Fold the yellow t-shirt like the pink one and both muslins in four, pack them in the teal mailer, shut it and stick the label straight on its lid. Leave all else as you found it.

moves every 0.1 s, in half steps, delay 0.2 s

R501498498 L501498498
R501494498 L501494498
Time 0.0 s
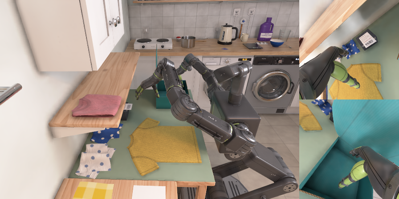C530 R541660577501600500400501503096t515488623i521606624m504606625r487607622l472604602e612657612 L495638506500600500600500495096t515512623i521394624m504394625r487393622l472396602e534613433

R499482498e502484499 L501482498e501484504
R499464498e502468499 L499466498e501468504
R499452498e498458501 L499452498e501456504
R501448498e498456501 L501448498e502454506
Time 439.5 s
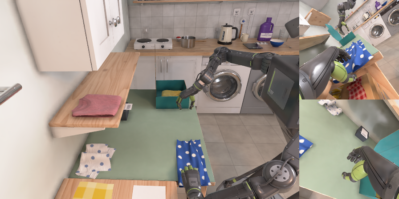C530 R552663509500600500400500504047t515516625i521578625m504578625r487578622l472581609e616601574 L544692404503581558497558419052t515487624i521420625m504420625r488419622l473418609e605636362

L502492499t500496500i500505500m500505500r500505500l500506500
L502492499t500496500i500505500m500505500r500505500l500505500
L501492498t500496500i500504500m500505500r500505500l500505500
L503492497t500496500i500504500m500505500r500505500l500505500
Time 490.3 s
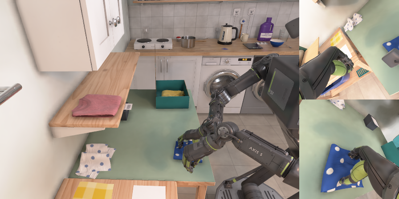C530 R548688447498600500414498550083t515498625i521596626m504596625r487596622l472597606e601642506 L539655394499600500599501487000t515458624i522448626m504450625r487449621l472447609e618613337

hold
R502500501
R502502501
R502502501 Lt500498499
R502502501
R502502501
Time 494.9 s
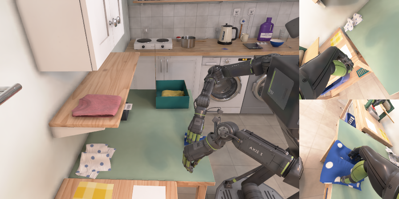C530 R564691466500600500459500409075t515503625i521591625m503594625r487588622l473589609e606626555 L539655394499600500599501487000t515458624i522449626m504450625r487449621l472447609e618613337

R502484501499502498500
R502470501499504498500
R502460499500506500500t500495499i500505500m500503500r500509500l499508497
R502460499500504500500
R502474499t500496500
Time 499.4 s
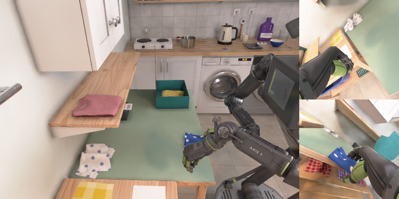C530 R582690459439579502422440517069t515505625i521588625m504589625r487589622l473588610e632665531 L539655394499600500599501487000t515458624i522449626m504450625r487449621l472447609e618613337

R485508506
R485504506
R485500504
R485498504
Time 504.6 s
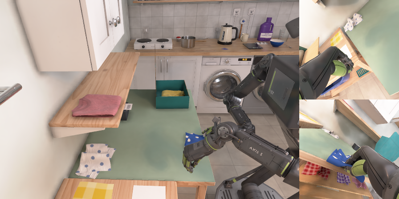C530 R577689460439579502422439517000t515536625i522551626m502549626r488547622l472586610e630664532 L539655394499600500599501487000t515458624i522449626m504450625r487449621l472447609e618613337

R479444508499500490500e474484503
R476446511499500490500e474484503
R473448514501500489500e472482505
R473448516501498489500e473478507
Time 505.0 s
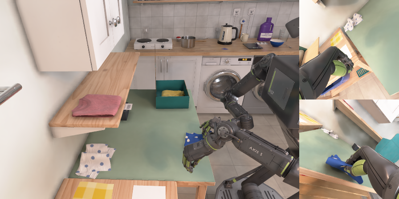C530 R572678461445583502418445517000t516537625i522551626m502549626r487548622l472584610e625661533 L539655394499600500599501487000t515458624i522449626m504450625r487449621l472447609e618613337

R473448514499498490500e471476508
R473448514499498490500
R471448516500498492500
R476452525500496494500
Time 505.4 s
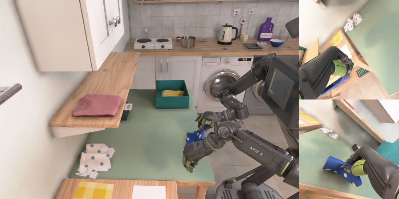C530 R566667464452587502414452516000t516537625i522551626m502549626r488548622l472585610e619656534 L539655394499600500599501487000t515458624i522449626m504450625r487449621l472447609e618613337

R478454535500496494500
R480458541502498493500
R480458541500498494500
R481458538501498496500
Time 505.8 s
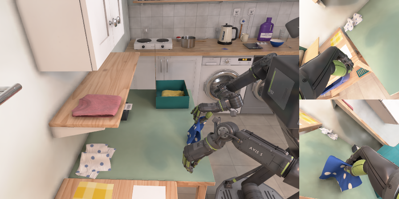C530 R561658469457590501411457513000t516537625i522551626m502549626r488547622l472585610e615651537 L539655394499600500599501487000t515458624i522449626m504450625r487449621l472447609e618613337

R479456539501496496500e486468531
R479458539501496496500e486466531
R481462536501498496500
R490474523
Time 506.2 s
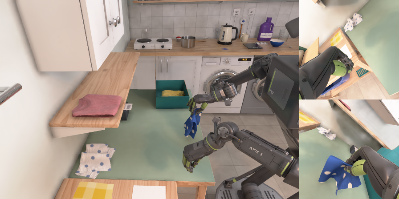C530 R556649477460592502409460510000t516537625i522551626m502549626r488547622l472585610e612646543 L539655394499600500599501487000t515458624i522449626m504450625r487449621l472447609e618613337

R498488509499500498500
hold
hold
R494488541501498502500
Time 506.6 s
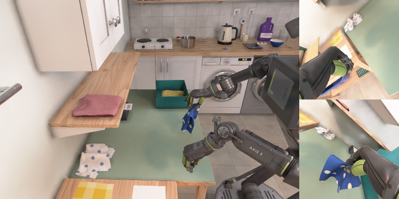C530 R554645481463593501408463510000t516537625i522551626m502549626r488547622l472585610e611642547 L539655394499600500599501487000t515458624i522449626m504450625r487449621l472447609e618613337

R488476580
R487470597500498500500
R487470597500498500500t505539478e544460579
R486470593502496499500
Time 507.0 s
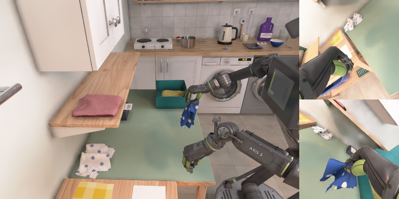C530 R552642491462593501408462508000t516539625i522551626m502548625r488547622l472585610e614640554 L539655394499600500599501487000t515458624i522449626m504450625r487449621l472447609e618613337

R486468593
R487470590501498502500
R487470590501498502500
R487470590502496501500
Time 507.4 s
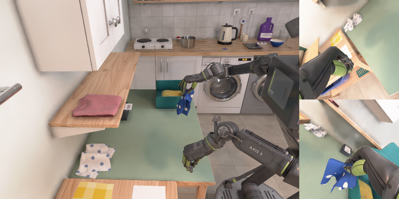C530 R548636512463593501407463506000t516539625i522551626m502548625r488547622l472585610e624631570 L539655394499600500599501487000t515458624i522449626m504450625r487449621l472447609e618613337

R488470592
R486478593e552452540 Li499504499
R484488593501500502500
R484494593
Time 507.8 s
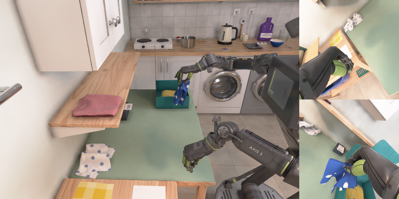C530 R545631531462593502408462504000t516539625i522551626m502548625r488547622l472585610e636622581 L539655394499600500599501487000t515458624i521449626m504450625r487449621l472447609e618613337

R484496593501498502500 Li500503499
R484496593501498504500
R484494595 Li500502499
R486494593501500502500
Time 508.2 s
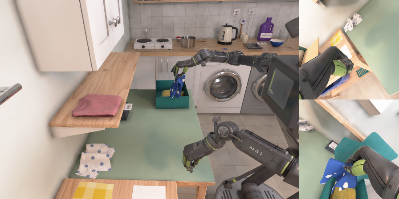C530 R540630552461592501408461503000t516539625i522551626m502548625r488547622l472585610e646613587 L539655394499600500599501487000t514459624i521450626m504450625r487449621l472447609e618613337

R485496591501500502500
R485496591 Lt501497499
R485500591501498502500
R483520583
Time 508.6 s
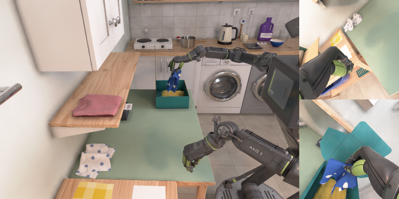C530 R536630572460592501408460502000t516539625i522551626m502548625r488547622l472585610e651609589 L539655394499600500599501487000t514460624i521451625m504451625r487449621l472447609e618613337

R483536573 Li500499500
R491528542
R499508513502502501500
Lt500497499
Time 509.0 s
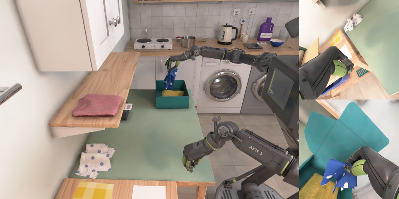C530 R532635590460591501409460502000t516539625i522551626m502548625r488547622l472585610e649610588 L539655395499600500599501487000t514460624i521451625m504451625r487449621l472447609e618613337

hold
hold
L502498499
hold
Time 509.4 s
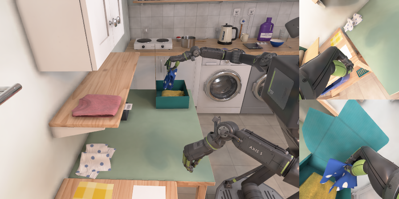C530 R532635590459591502409459502000t516539625i522551626m502548625r488547622l472585610e649610588 L539655394499600500599501487000t514460624i521451625m504451625r487449621l472447609e618613337

Li501498500
Lt501497498
hold
R503496497
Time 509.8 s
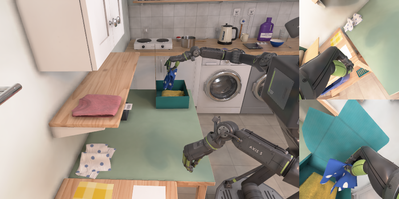C530 R532636590459591502409459502000t516539625i522551626m502548625r488547622l472585610e649610588 L539655395499600500599501487000t514460624i521451625m504451625r487449621l472447609e618613337

R503494495
hold
hold
hold
